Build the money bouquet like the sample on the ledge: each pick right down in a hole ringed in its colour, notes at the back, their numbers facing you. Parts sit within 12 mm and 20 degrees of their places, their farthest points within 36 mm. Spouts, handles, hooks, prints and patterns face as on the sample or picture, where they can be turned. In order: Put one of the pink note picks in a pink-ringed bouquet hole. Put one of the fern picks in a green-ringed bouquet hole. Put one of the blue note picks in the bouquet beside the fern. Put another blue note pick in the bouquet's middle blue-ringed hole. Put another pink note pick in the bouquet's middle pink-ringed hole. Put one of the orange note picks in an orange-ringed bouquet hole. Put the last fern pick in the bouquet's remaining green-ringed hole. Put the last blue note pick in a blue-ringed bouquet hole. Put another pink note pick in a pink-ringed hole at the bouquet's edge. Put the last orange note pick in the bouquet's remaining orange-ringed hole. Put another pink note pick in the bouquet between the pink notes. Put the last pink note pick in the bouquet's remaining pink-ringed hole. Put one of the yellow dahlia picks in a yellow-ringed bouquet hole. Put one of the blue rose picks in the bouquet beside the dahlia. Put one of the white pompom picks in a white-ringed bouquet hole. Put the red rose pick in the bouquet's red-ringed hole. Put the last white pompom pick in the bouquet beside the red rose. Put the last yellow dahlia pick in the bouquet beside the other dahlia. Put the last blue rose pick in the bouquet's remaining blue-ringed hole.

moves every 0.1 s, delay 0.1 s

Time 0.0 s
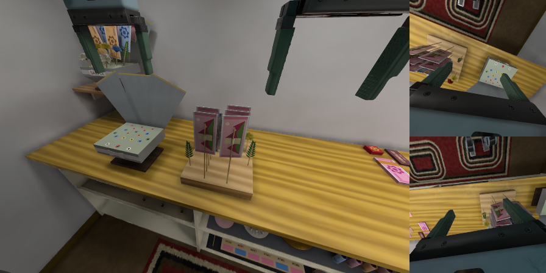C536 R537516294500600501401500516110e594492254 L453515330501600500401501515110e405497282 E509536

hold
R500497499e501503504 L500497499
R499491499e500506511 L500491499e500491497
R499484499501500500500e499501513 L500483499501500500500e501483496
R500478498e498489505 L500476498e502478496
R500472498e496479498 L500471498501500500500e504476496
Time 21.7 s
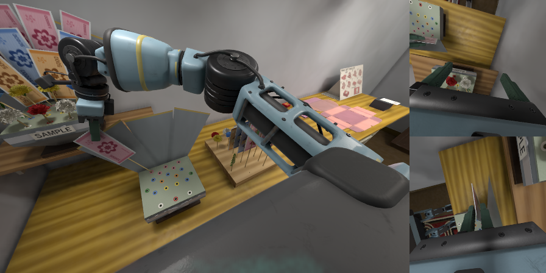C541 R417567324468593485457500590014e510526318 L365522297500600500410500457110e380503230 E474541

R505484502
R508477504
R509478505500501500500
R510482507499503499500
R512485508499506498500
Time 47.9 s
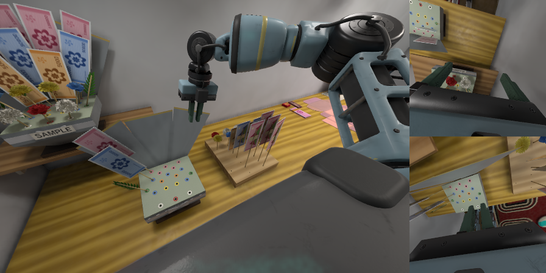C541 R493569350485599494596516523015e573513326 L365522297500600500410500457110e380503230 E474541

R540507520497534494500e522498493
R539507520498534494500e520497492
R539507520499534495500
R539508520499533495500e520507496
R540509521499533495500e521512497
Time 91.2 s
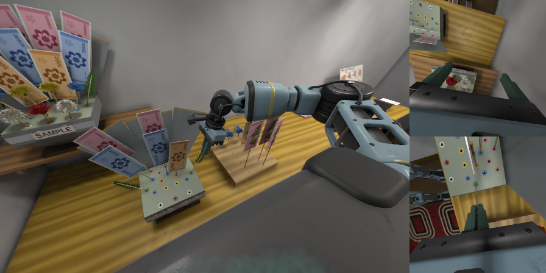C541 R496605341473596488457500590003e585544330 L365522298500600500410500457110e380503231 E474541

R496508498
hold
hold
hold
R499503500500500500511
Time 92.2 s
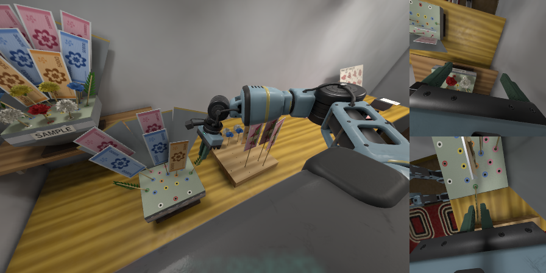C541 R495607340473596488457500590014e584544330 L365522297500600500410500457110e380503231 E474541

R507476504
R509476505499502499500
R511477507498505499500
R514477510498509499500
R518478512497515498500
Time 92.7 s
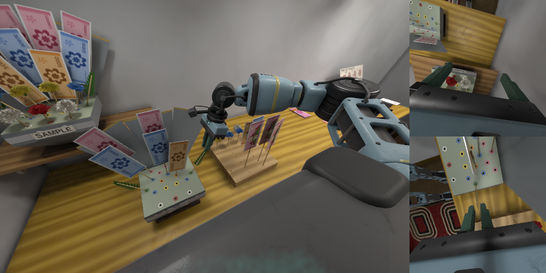C541 R500595343473596488462501593014e589540328 L365522298500600500410500457110e380503231 E474541

R522479515494522496500
R525482517492528496500e514491492
R526487517491531495500
R526491517491532495500
R525493516491533495500
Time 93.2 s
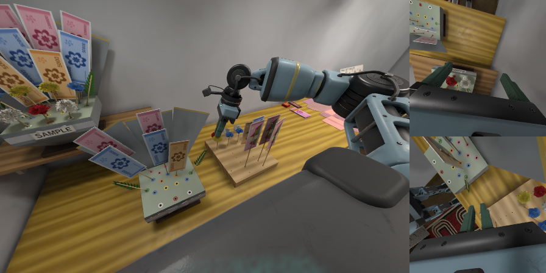C541 R512585350474596488504514599014e596536325 L365522297500600500410500457110e380503231 E474541

R525495516491533494500
R524496515491532494500
R523497515491532494500
R523497516492532494500e506496495
R523497516492532495500e505495496
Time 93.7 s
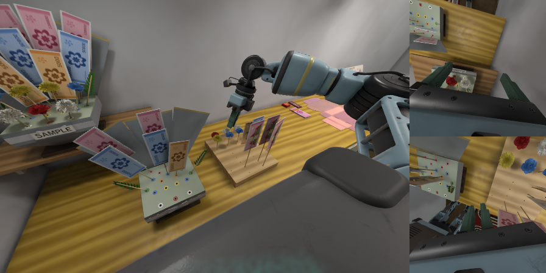C541 R526583359476596487563526573014e601536321 L365522297500600500410500457110e380503231 E474541

R523496516492532495500
R524498516491532494500
R523497516492532494500
R523497516492532494500
R524497516492532494500
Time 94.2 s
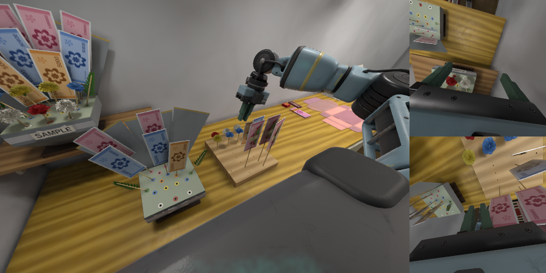C541 R540581368477596486596525512014e604535319 L365522297500600500410500457110e380503230 E474541

R524497516492532494500
R524498517492533494500
R524499518493533493500
R525501518493532493500e496495502
R525504517493530494500
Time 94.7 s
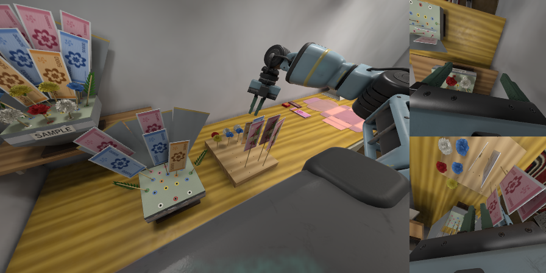C541 R553580378479597485586511450014e603534320 L365522297500600500410500457110e380503231 E474541

R525507517494527495500
R522511515495520496500
R517514511497512498500
R510512507499505499500
hold
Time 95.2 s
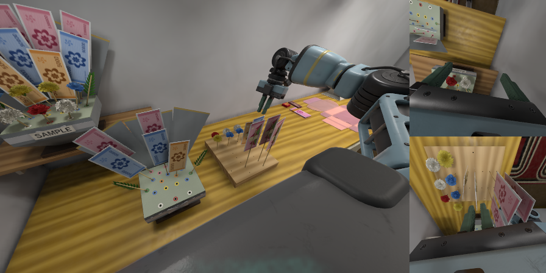C541 R565585385479596484561500421014e600535321 L365522297500600500410500457110e380503230 E474541

R500501501501500499500
hold
R500500500500500500500
R500501500500505500500
R499503501500512500500
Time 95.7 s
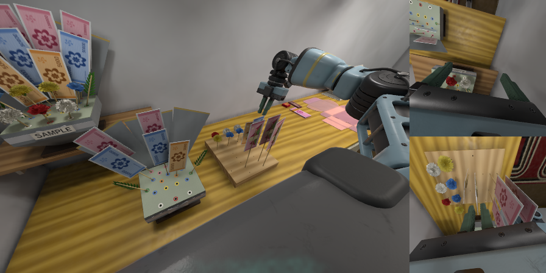C541 R565586386480597484561500420014e600535321 L365522297500600500410500457110e380503230 E474541

R499505501500513500500
R498507500500507500500
R498512498
R497518497
R496520497
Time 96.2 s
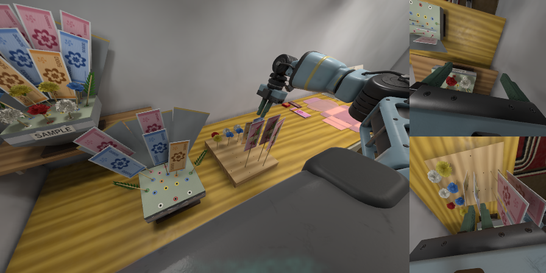C541 R564589386478597488548500412014e603537320 L365522297500600500410500457110e380503230 E474541

R496517497
R497512497
hold
hold
hold
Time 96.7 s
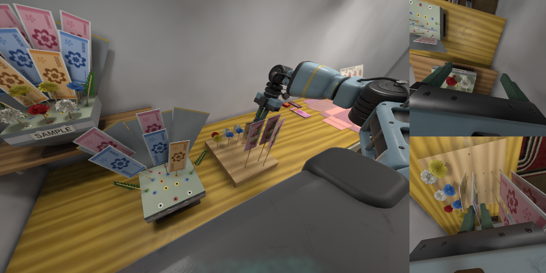C541 R563597384478597488548500412014e603539320 L365522297500600500410500457110e380503230 E474541

R500500500500500500486
hold
hold
hold
R500498500
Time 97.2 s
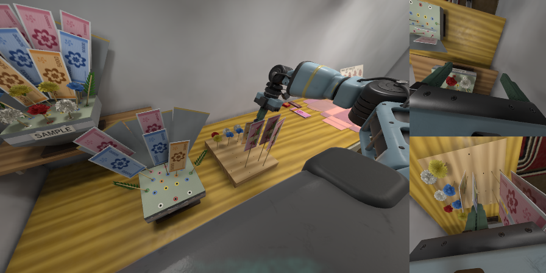C541 R563597384478597488548500412001e603539320 L365522297500600500410500457110e380503230 E474541

R500495500
R500492500
R500489500
R500485501
R500481501
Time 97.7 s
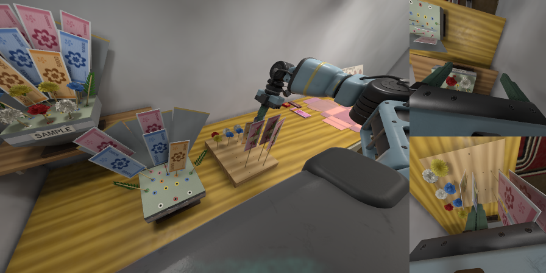C541 R563592384478597487548500412000e603538320 L365522297500600500410500457110e380503230 E474541

R500478500
R499476500e498489499
R496476498500495501500
R493478495500489502500
R488482492499482502500
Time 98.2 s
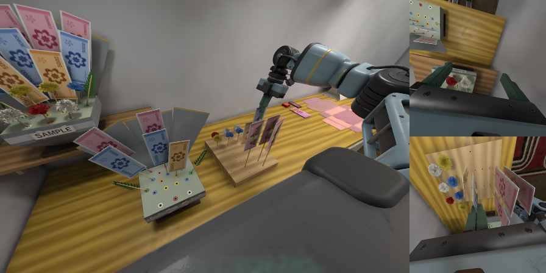C541 R562580384477596486553500415000e602534320 L365522297500600500410500457110e380503231 E474541

R483484490500475503500
R480487488500471504500
R479491486500469505500
R479493486501468505500
R479494486502467505500
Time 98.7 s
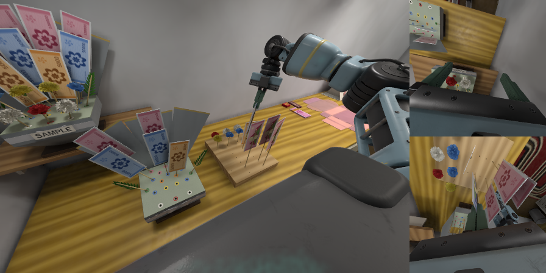C541 R552573377480595476587506452000e597531323 L365522297500600500410500457110e380503231 E474541

R479495487502467506500e491495504
R480495487502468506500
R480495487503468505500
R480494487504468506500
R480496487504468506500
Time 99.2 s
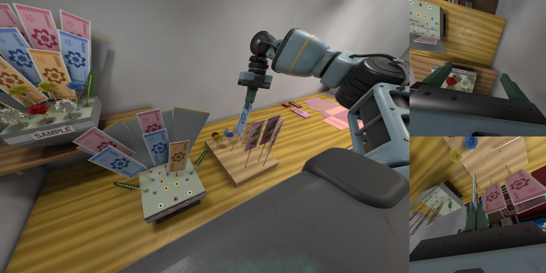C541 R540569369489595471597517519000e592529325 L365521297500600500410500457110e380503230 E474541

R480495488504468506500
R480494489504468506500
R479494490504468506500
R479495490505468507500e491495502
R479495490505469507500e492494501
